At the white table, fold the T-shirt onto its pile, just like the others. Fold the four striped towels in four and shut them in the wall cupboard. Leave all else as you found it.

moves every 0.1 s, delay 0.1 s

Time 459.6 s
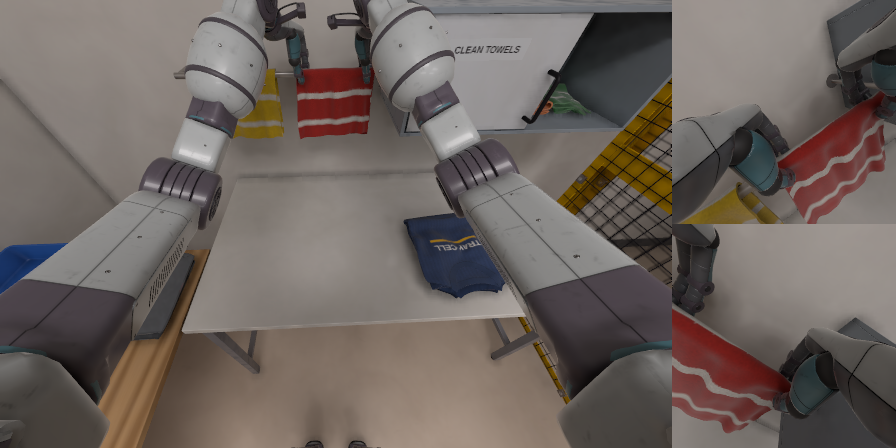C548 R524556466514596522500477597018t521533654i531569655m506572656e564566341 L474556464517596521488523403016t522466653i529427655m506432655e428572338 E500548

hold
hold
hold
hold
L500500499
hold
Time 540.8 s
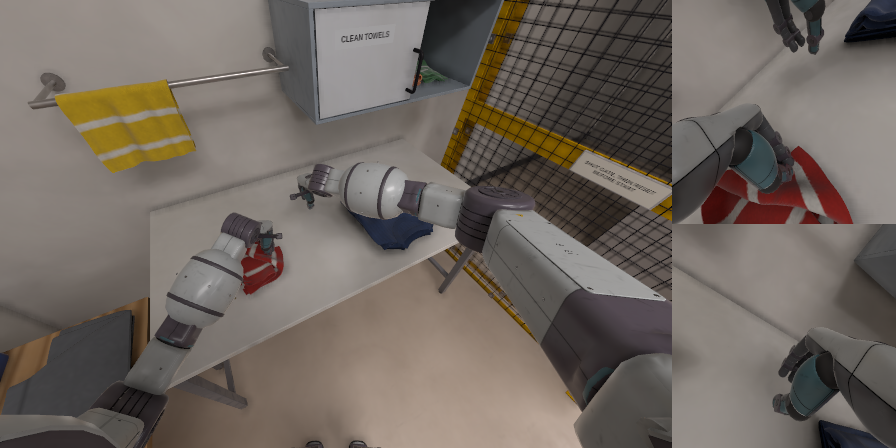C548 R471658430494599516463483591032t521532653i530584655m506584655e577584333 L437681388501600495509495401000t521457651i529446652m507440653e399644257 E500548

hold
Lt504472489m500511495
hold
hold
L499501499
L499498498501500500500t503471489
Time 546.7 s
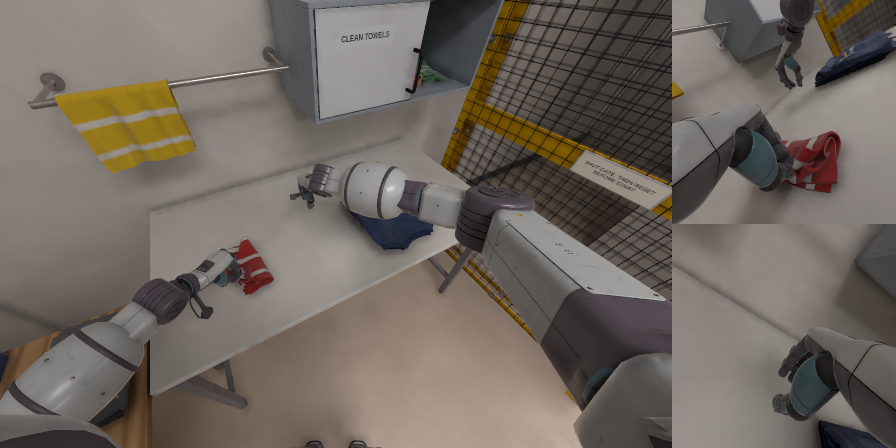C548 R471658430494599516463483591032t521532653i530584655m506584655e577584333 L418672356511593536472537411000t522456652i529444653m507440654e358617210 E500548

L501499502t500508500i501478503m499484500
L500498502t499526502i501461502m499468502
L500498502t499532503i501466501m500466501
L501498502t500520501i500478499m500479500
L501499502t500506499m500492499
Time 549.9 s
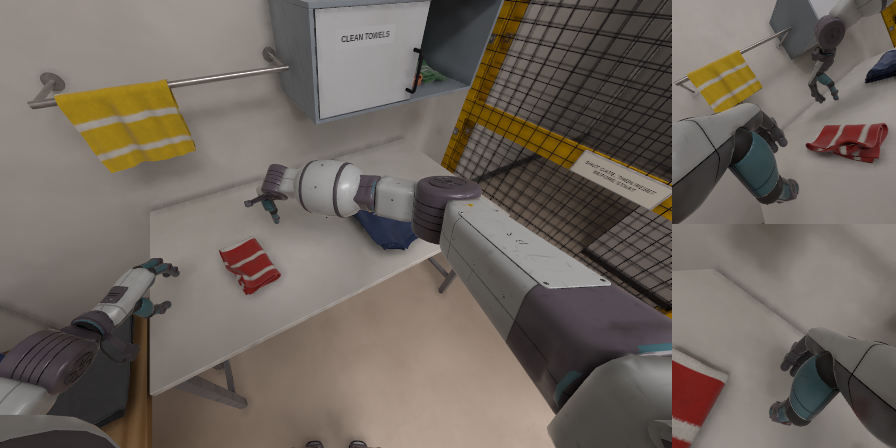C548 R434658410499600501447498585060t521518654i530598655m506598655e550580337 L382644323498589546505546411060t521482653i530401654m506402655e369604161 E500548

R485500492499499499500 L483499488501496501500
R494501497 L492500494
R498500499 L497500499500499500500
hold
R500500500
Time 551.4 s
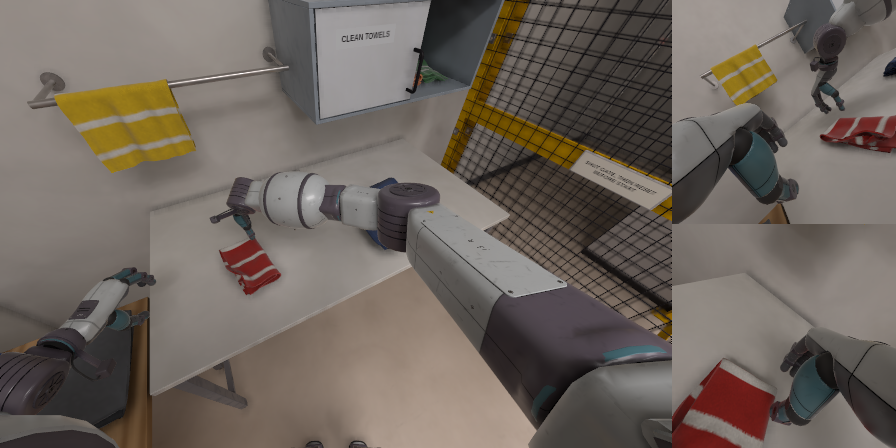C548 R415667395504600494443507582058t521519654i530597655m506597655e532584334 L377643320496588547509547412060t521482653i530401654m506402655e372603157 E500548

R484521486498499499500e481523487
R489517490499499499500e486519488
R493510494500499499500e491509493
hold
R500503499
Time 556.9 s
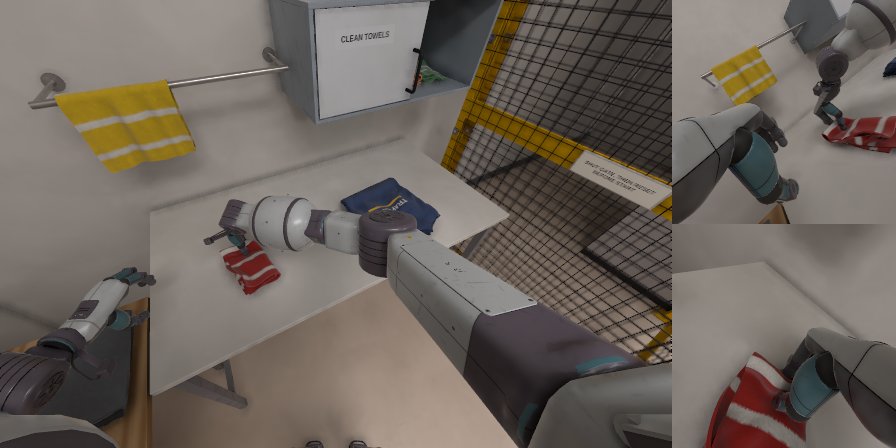C547 R411680388506600492442510581008t522532653i529559654m506561654e526595328 L377643319496588547509547412060t521482653i530401654m506402655e372603157 E500548

Rt503537488m501489494
hold
hold
R501503500
R501501500501500501500
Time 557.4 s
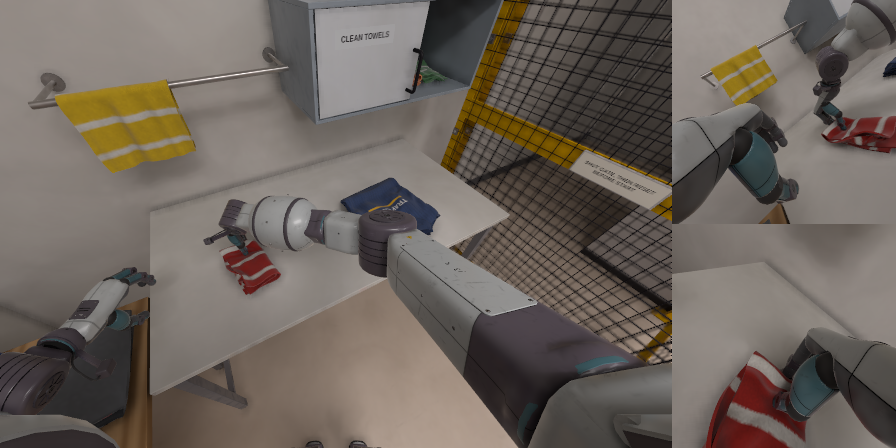C547 R411680388506600492442510581007t521532653i529560654m505560654e526595328 L377643319496588547509547412060t521482653i530401654m506402655e372603157 E500548

R500497500503500502500
R501492500504500503500e512497504
R501488499504500503500
R501485499504500504500
R502485497504500504500
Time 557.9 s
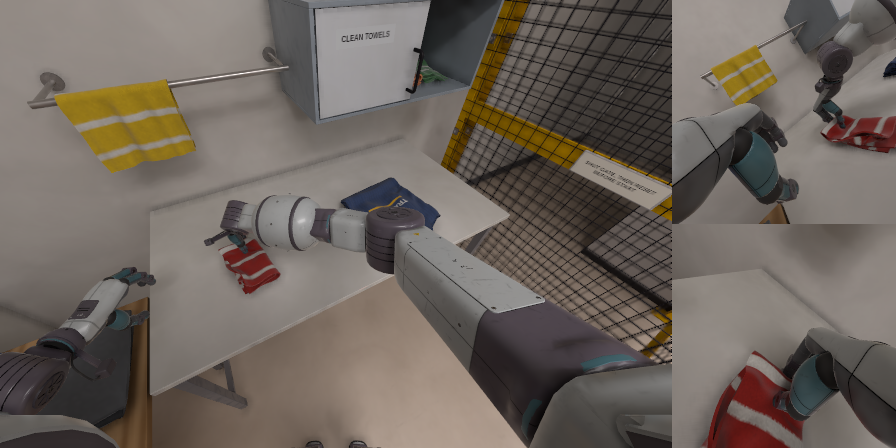C548 R411675387502600498442503581007t522534653i529560654m505561654e532594329 L377643319496588547509547412060t521482653i530401654m506402655e372603157 E500548

R503485496504500503500
R502486495504500503500
R503487496504500503500
R502490496503500502500
R502494498502500501500
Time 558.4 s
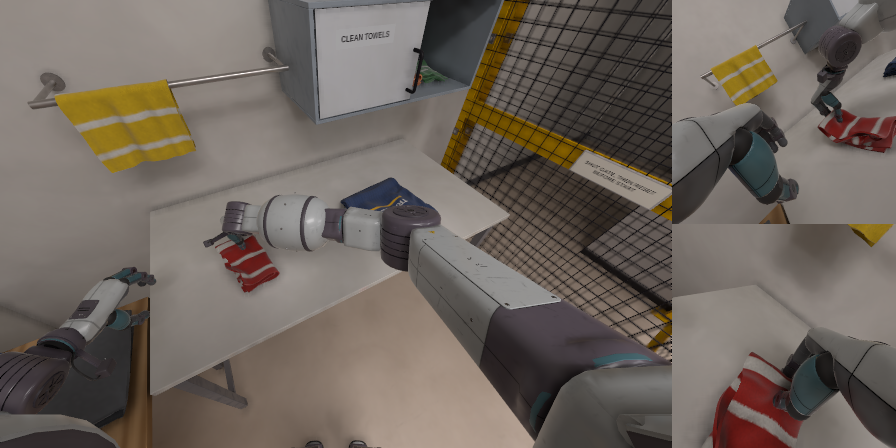C548 R412667386496600506442492581007t521534653i529561654m504561655e540594330 L377643319496588547509547412060t521482653i530401654m506402655e372603157 E500548

R501498498501500501500
hold
hold
hold
R501495498e503496503
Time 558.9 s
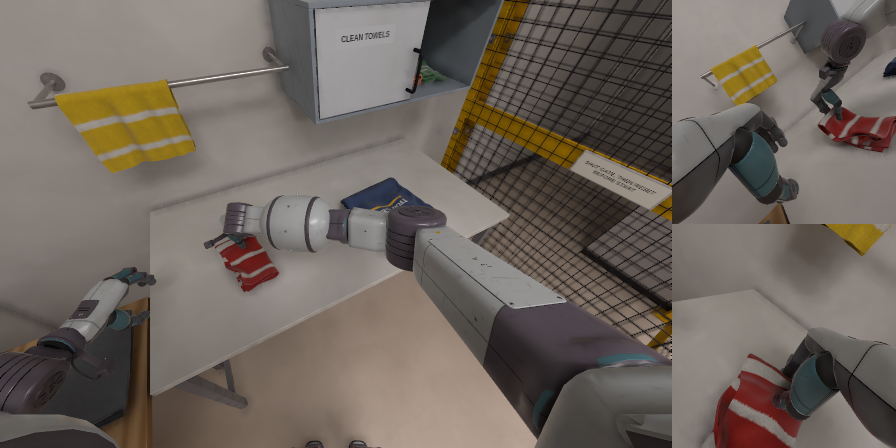C548 R413666386495600507442491581007t521534653i529561654m504561655e541594330 L377643319496588547509547412060t521482653i530401654m506402655e372603157 E500548

R503488495501500501500e508495504
R506477492503500502500e516494504
R509470489504500503500e521493504
R510465487504500503500e523492505
R512465487503500503500e523492505
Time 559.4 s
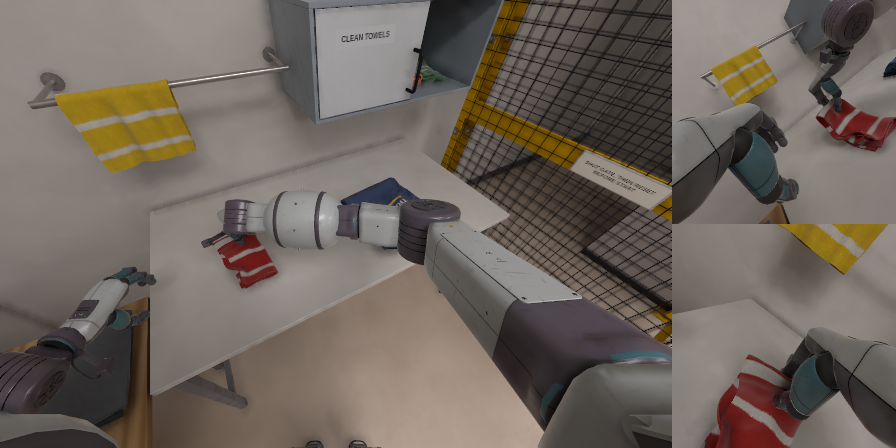C548 R416653381491599513443484580006t521535653i529561654m504562655e550591333 L377643319496588547509547412060t521482653i530401654m506402655e372603157 E500548

R513464488503501502500e522491505
R514462489503502502500e520489504
R516463489503502502500e521489504
R518463489503502502500e521489504
R519464491503502502500e521489503
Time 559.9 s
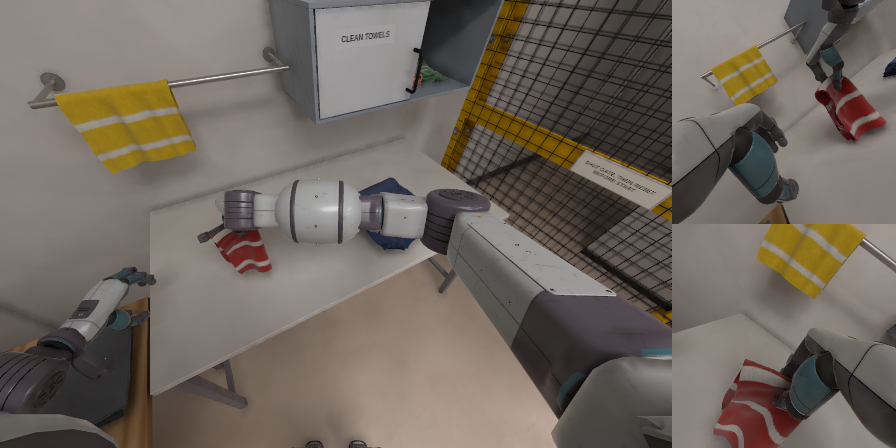C548 R424633375487597520446476581006t521535653i529562655m504562655e562586335 L377643319496588547509547412060t521482653i530401654m506402655e372603157 E500548

R520465492503502502500e521488502
R521468493503502502500e521489502
R522471495503503502500e521490501
R524472498503503502500
R526471500504503501500
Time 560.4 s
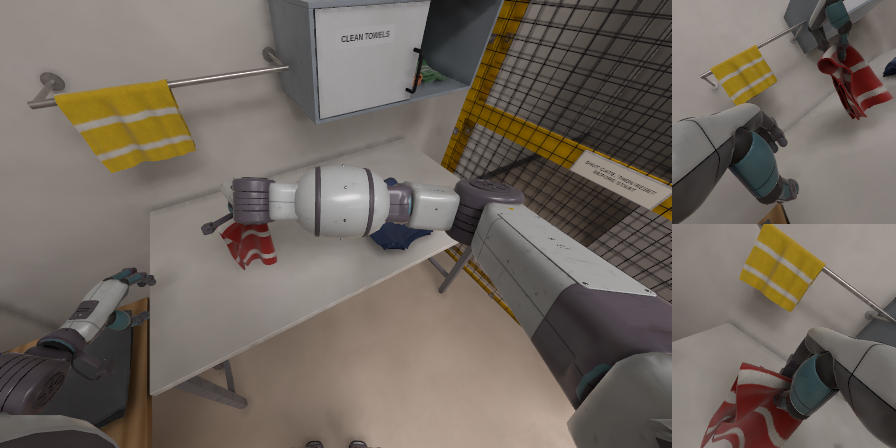C548 R436615372483595527451468581006t521536653i529562655m504562655e574580335 L377643319496588547509547412060t521482653i530401654m506402655e372603157 E500548

R529474501504503501500
R531474503504503502500e528490497
R533474505504503502500e530489496
R534474506505504502500e531489494
R535476506505504503500e532490492
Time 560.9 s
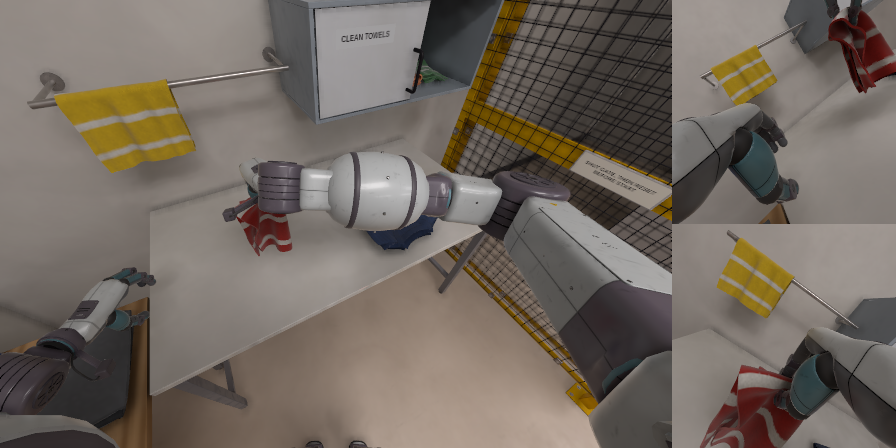C548 R453601374482592536457460581006t521536653i529562655m504562655e590575333 L377643319496588547509547412060t521482653i530401654m506402655e372603157 E500548

R536478506504503502500
R537479507504503502500
R537478507505503502500e534491487
R537480507504503502500e534491485
R537481507504503503500e533492484
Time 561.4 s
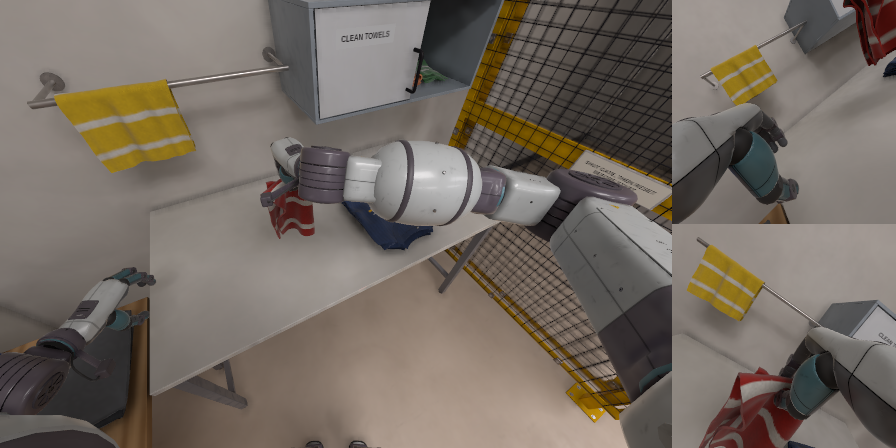C548 R473589378480588544463452579006t520536653i529562655m504563656e608570326 L377643319496588547509547412060t521482653i530401654m506402655e372603157 E500548

R537483506505504502500e533493483
R537485505505503502500e531493482
R536483505505503502500e531492480
R536485504504503501500e529493480
R536484504504503501500e529493479
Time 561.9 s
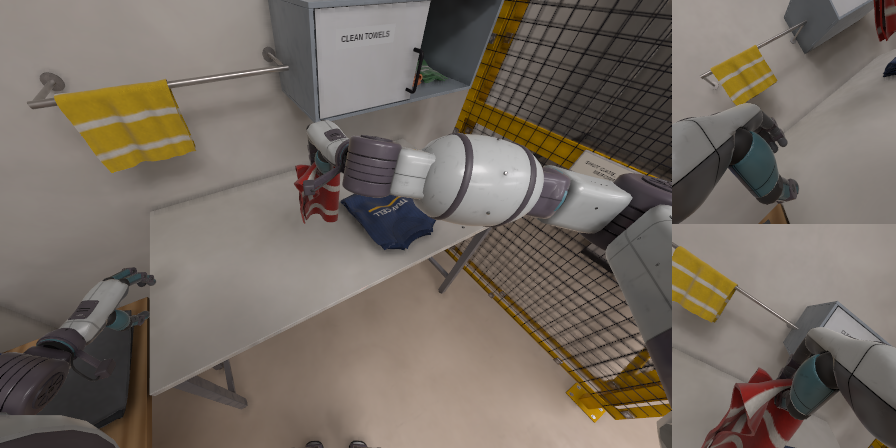C548 R495579381480582553470443577006t520536652i529562655m504563656e626566316 L377643319496588547509547412060t521482653i530401654m506402655e372603157 E500548

R536486505504503501500e529493477
R537485505505503501500e528492476
R537485505505503501500e528492475
R537487505504503502500e527493474
R537486505505503502500e526492472
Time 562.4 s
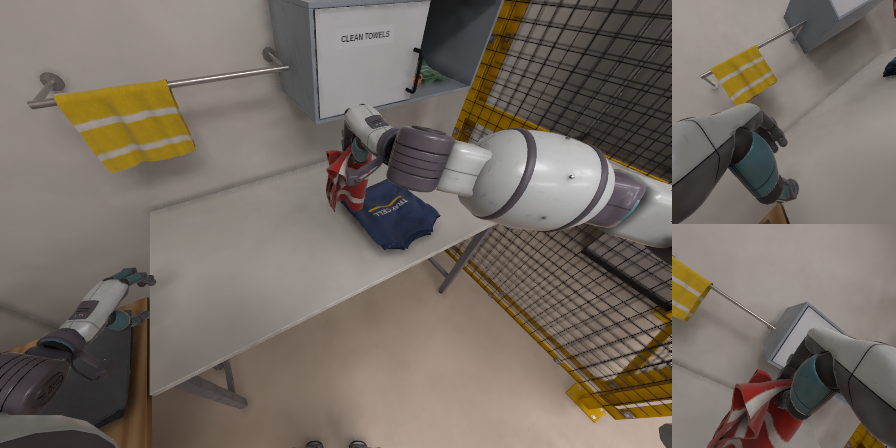C548 R513571384481578560475437574006t520537652i529562655m504563656e641562303 L377643319496588547509547412060t521482653i530401654m506402655e372603156 E500548

R538486505505503501500
R539487504505503501500
R539488504504503501500
R539488505504503501500e522491470
R539489506505503502500e520490469
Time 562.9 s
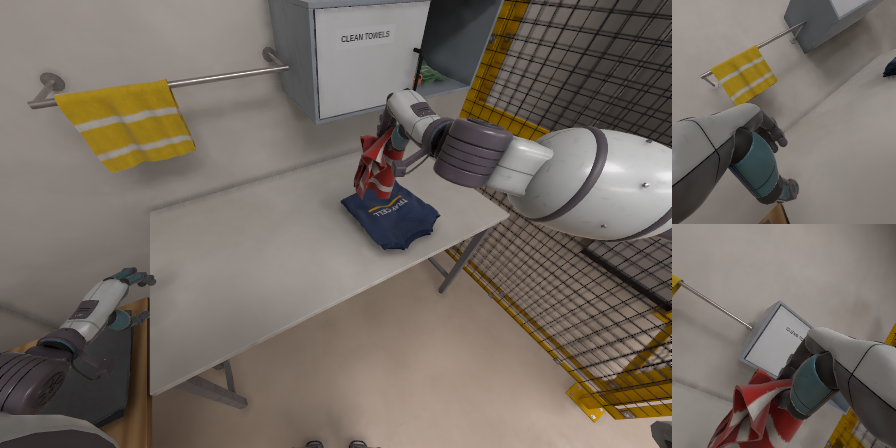C548 R534564387483572567480431569005t520537652i529562655m504563656e654557286 L377643319496588547509547412060t521482653i530401654m506402655e372603157 E500548

R539489506505503502500e519491468
R540489505505503501500e517492468
R540491505505503501500e516492468
R540492505505503501500
R540491505505503502500
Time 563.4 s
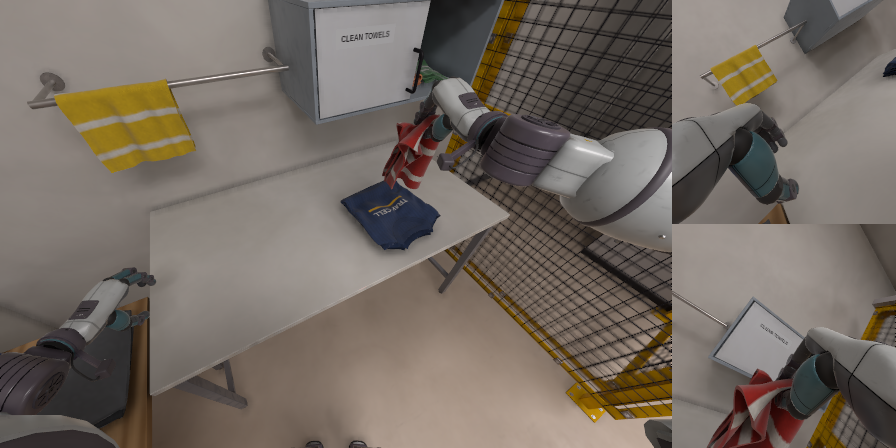C548 R555558390485565574486424564005t519537652i529562655m504563656e664553269 L377643319496588547509547412060t521482653i530401654m506402655e372603157 E500548

R541493505504503502500
R541494505505503501500
R540494505505503501500
R537495505504503501500
R528496504503503501500
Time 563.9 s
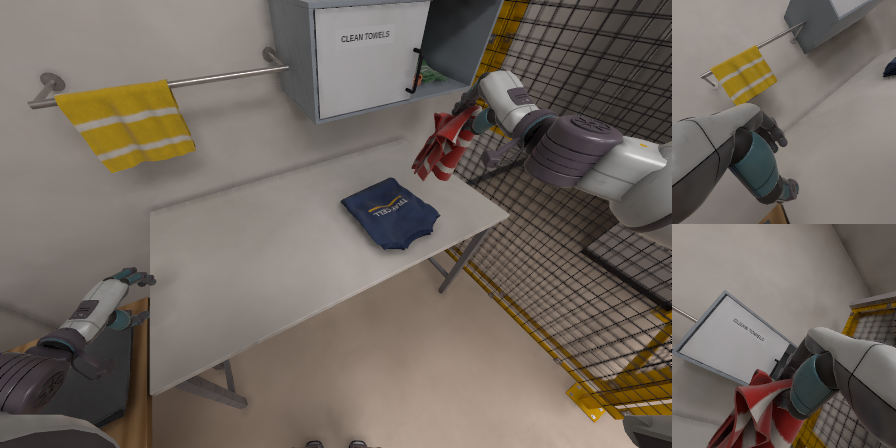C548 R578554393488558580491419558005t519537652i529562655m504563656e669549254 L377643319496588547509547412060t521482653i530401654m506402655e372603157 E500548

R518499503502502501500
R508499502
hold
R500500500
hold
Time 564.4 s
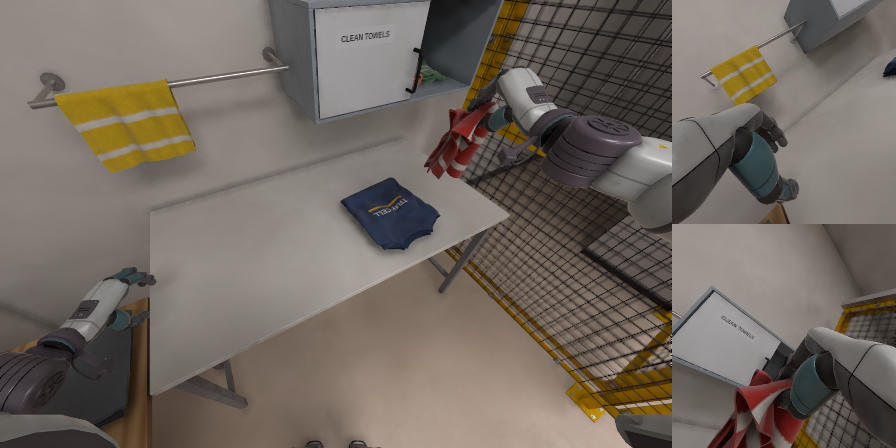C548 R582554394489558581492418557005t519537652i529562655m504563656e670548251 L377643319496588547509547412060t521482653i530401654m506402655e372603157 E500548

hold
hold
hold
hold
hold
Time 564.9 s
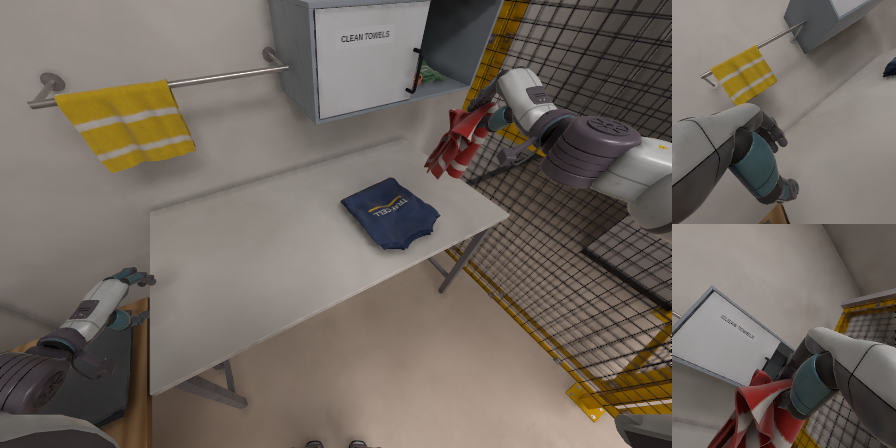C548 R582554394489558581492418557005t519537652i529562655m504563656e670548251 L377643319496588547509547412060t521482653i530401654m506402655e372603157 E500548

hold
hold
hold
hold
hold
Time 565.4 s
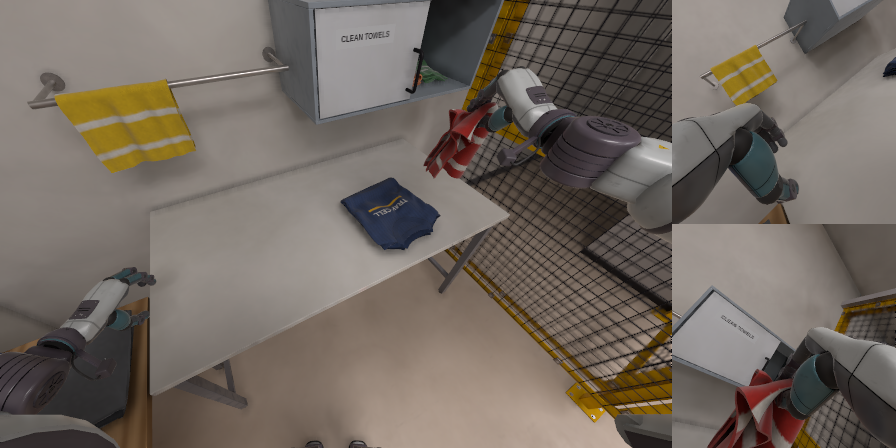C548 R582554394489558581492418557005t519537652i529562655m504563656e670548251 L377643319496588547509547412060t521482653i530401654m506402655e372603157 E500548

hold
hold
hold
hold
hold
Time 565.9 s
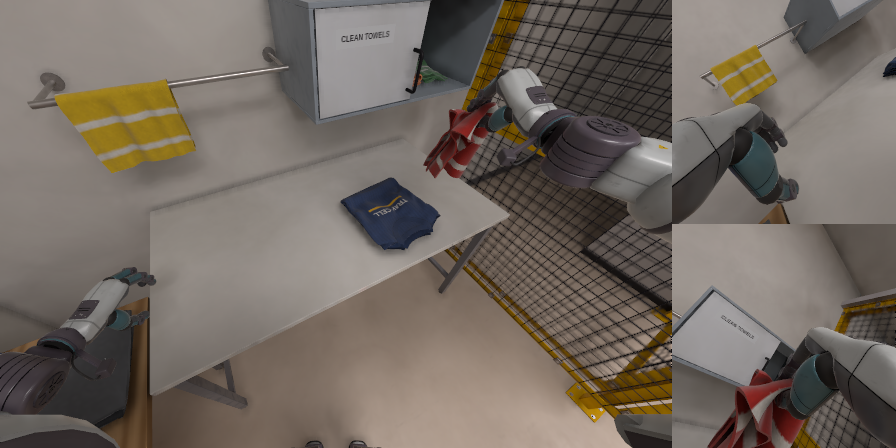C548 R582554394489558581492418557005t519537652i529562655m504563656e670548251 L377643319496588547509547412060t521482653i530401654m506402655e372603157 E500548

hold
hold
hold
hold
hold
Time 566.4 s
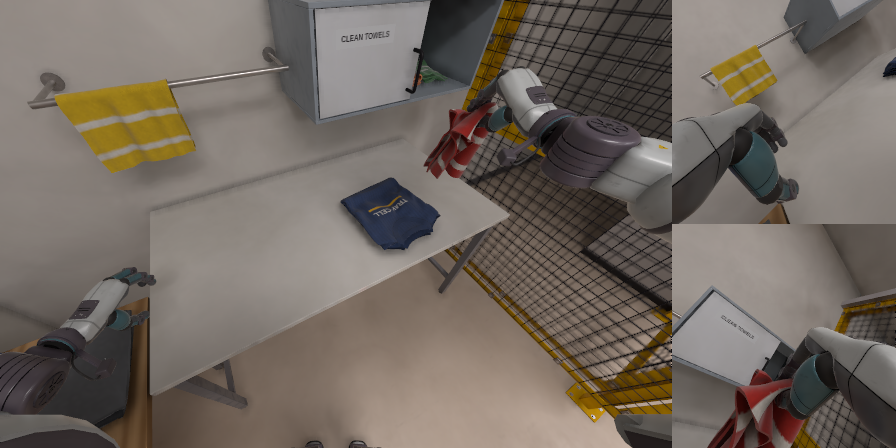C548 R582554394489558581492418557005t519537652i529562655m504563656e670548251 L377643319496588547509547412060t521482653i530401654m506402655e372603157 E500548

hold
hold
hold
hold
hold
hold
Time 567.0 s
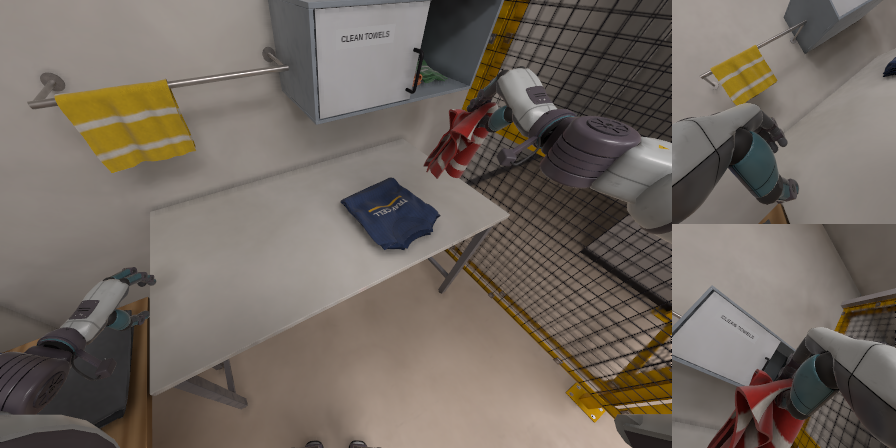C548 R582554394489558581492418557005t519537652i529562655m504563656e670548251 L377643319496588547509547412060t521482653i530401654m506402655e372603157 E500548

hold
Re499507500
Re499512499
Re499513499
R500499500501500500500e499512500
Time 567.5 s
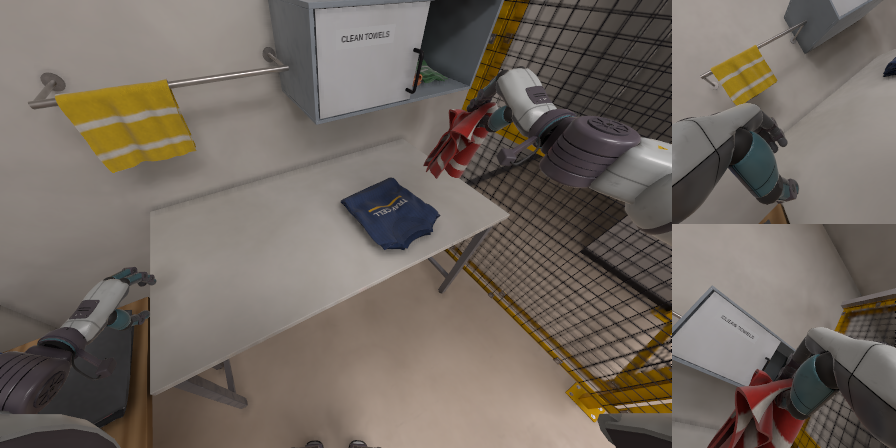C548 R582554394489558581492418557005t519537652i529562655m504563656e669552251 L377643319496588547509547412060t521482653i530401654m506402655e372603157 E500548

R499500500e499513500
Re498514500
Re497515500
Re497517500
Re497518500
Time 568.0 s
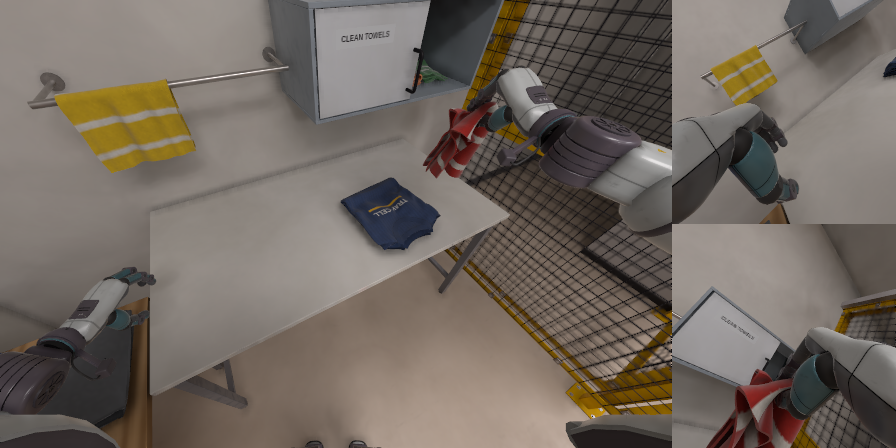C548 R582554394489557581492418557005t519537652i529562655m504563656e668560251 L377643319496588547509547412060t521482653i530401654m506402655e372603157 E500548

Re496519500
Re495521500
Re494523501
Re493525501
Re492527502
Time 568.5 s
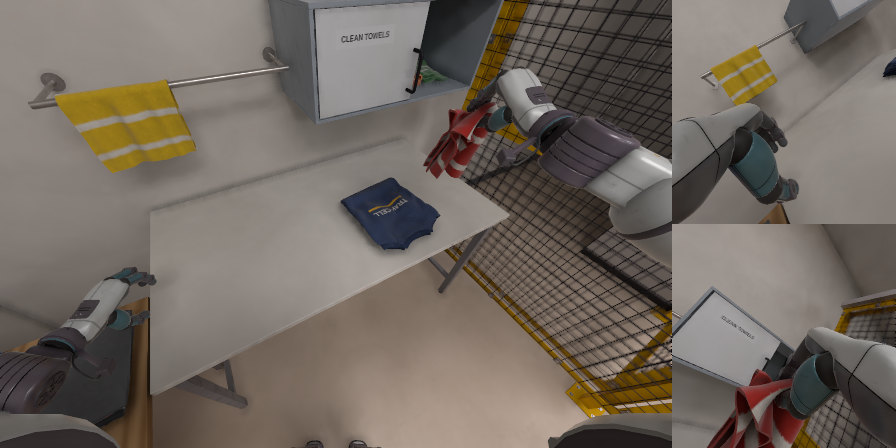C548 R582554394489557581492418557005t519537652i529562655m504563656e666571251 L377643319496588547509547412060t521482653i530401654m506402655e372603157 E500548

Re491528502
Re489529503
R499498500e487530503
Re485532504
Re484533504
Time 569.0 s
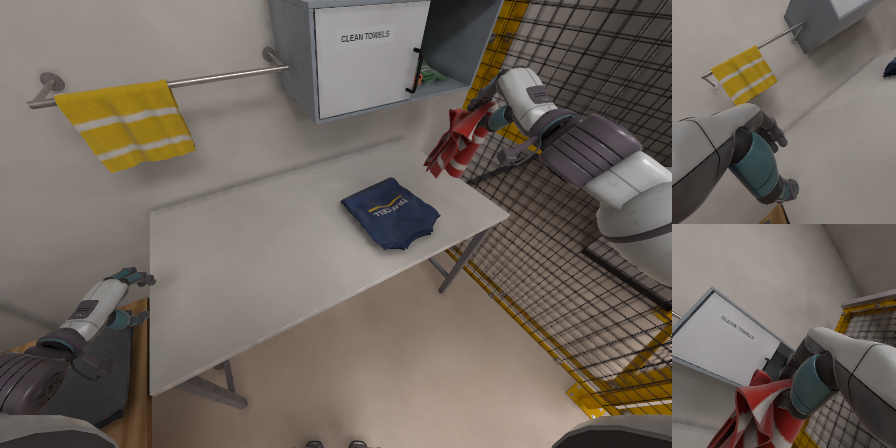C548 R582554394489557581492418557005t519537652i529562655m504563656e660586252 L377643319496588547509547412060t521482653i530401654m506402655e372603157 E500548

Re483533505
Re481532505
Re479533506
Re477533507
Re475533508
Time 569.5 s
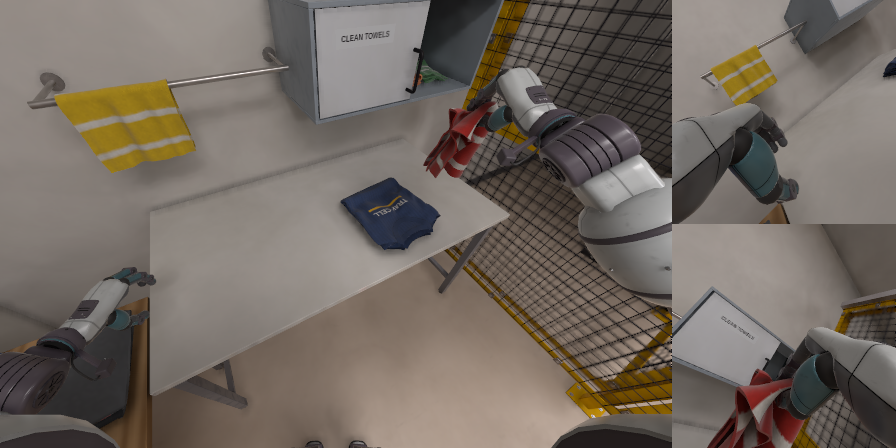C548 R582554393489557581492418557005t519537652i529562655m504563656e650603255 L377643319496588547509547412060t521482653i530401654m506402655e372603157 E500548

R499499500e474531509
Re472531509
Re475525508
Re486513505
hold
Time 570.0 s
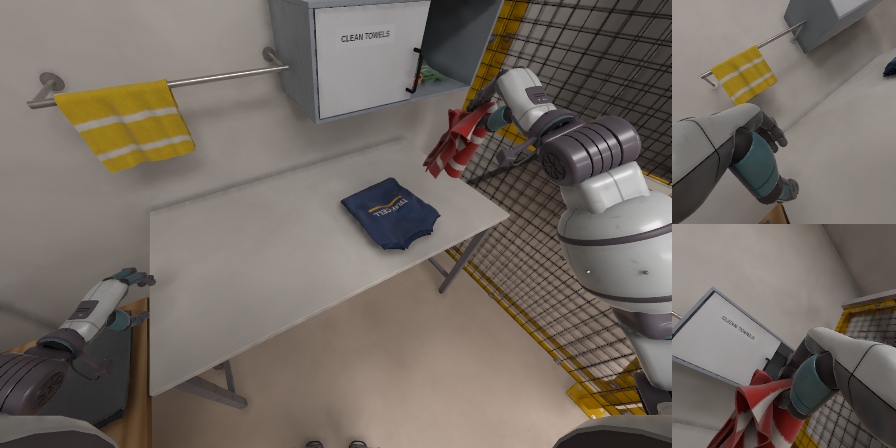C548 R582554393489557581492418557005t519537652i529562655m504563656e638616258 L377643319496588547509547412060t521482653i530401654m506402655e372603157 E500548

hold
hold
hold
hold
hold
hold
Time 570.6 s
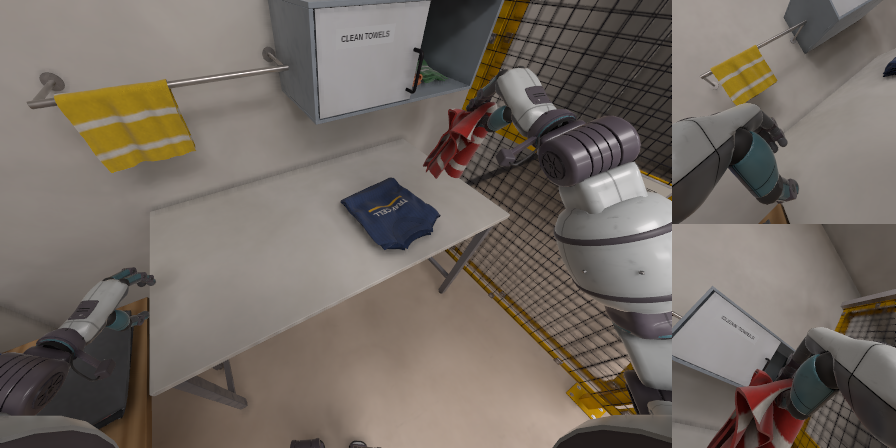C548 R582554393489557581492418557005t519537652i529562655m504563656e638616258 L377643319496588547509547412060t521482653i530401654m506402655e372603156 E500548

B501498501
B504495501
R501500501 B507491502
B509487503
B512484504
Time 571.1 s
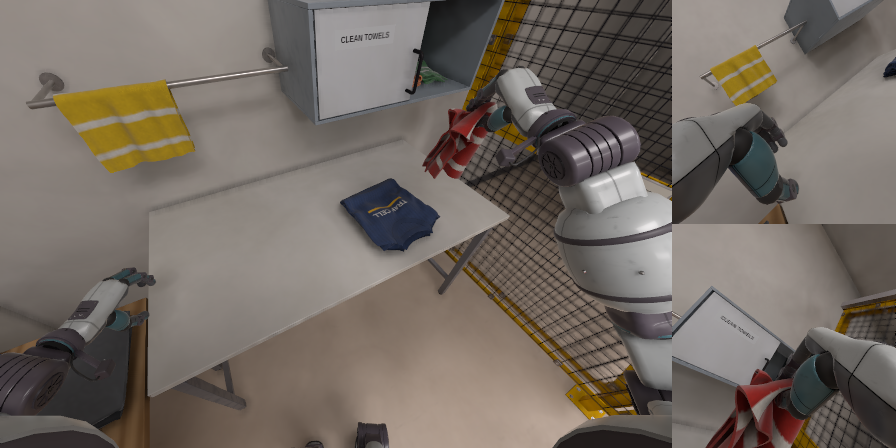C547 R582553393489557581492418556005t519537652i529562655m504563656e639616260 L377643319496588547509547412060t521482653i530401654m506402655e374603157 E500548

B515481505
B517477506
B519474507
B521472507
Ri499476489 B522470508
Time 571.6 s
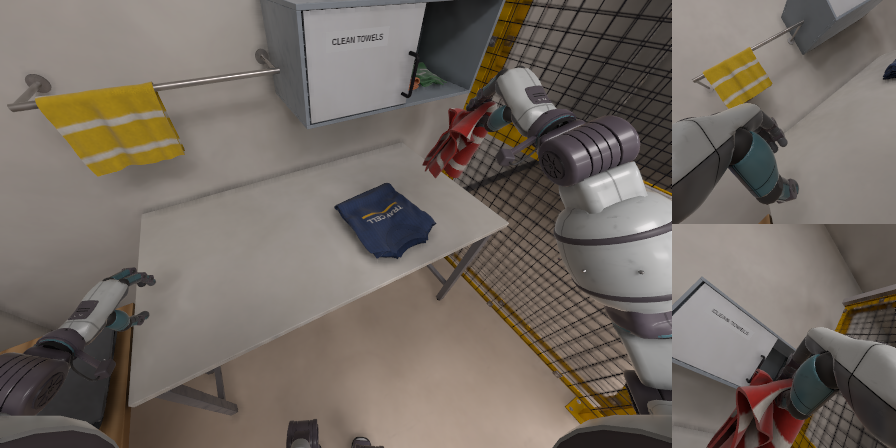C548 R582554394489557581492418557005t519537652i529562655m504563656e640616260 L377643319496588547509547412060t521482653i530401654m506402655e374603158 E500548

B524468508
B526466509
B527464509
B528462510
B529462510
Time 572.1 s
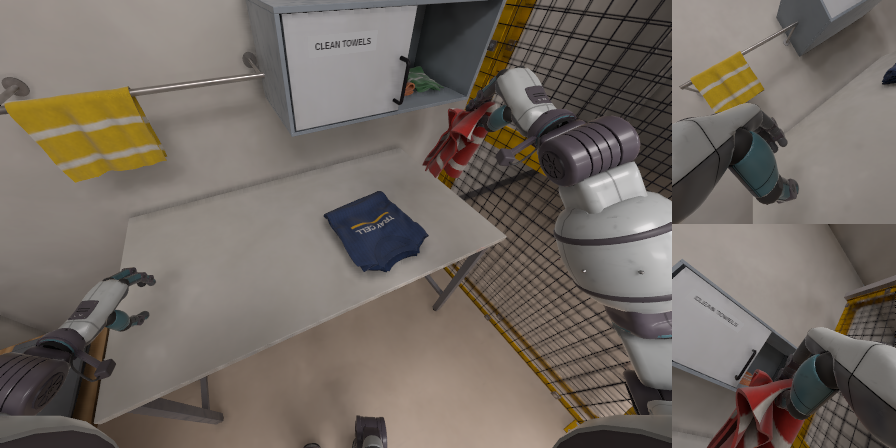C548 R582554393489557581492418557005t520537652i530562655m504562655e638616259 L377643319496588547509547412060t521482653i530401654m506402655e372603157 E500548

B529461510
B529461510
B529462510
B528462509
B527463509
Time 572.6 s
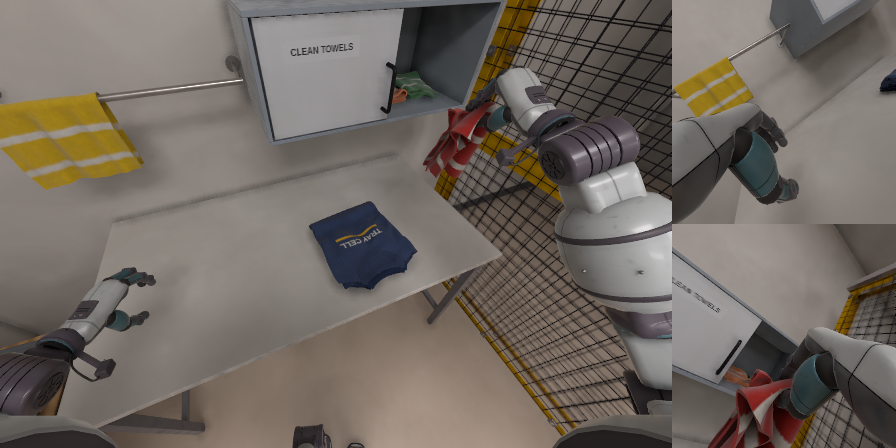C548 R582554393489557581493418557005t520537652i530562655m504562655e640616260 L377643319496588547509547412060t521482653i530401654m506402655e374603158 E500548

B527464509
B526466509
B524468509
B522470508
B521472507
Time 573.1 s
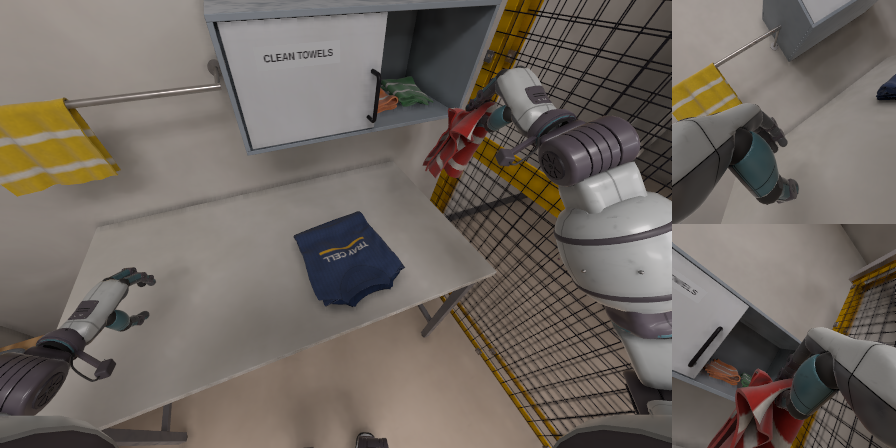C548 R582554393489557581493418557005t520537652i530562655m504562655e639616260 L377643319496588547509547412060t521482653i530401654m506402655e374603157 E500548

B519475506
B516478506
B514481505
B512484504
B509488503
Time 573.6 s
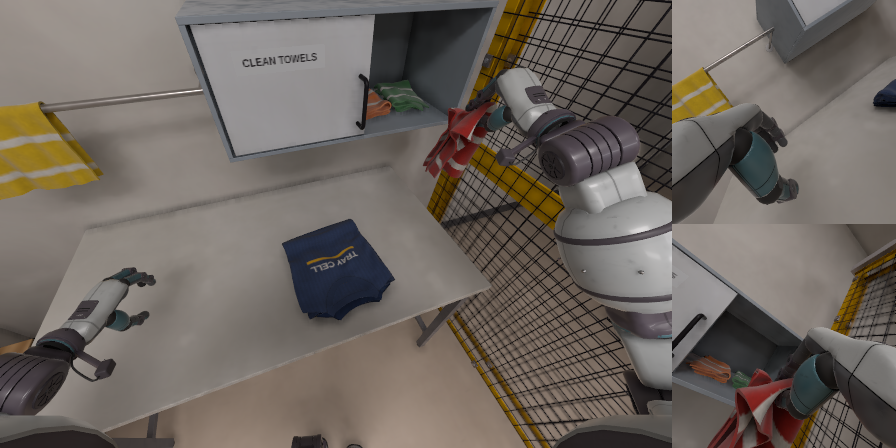C548 R582554393489557581493418557005t520537652i530562655m504562655e638616259 L377643319496588547509547412060t521482653i530401654m506402655e373603157 E500548

B506491502
B504495501
hold
hold
hold
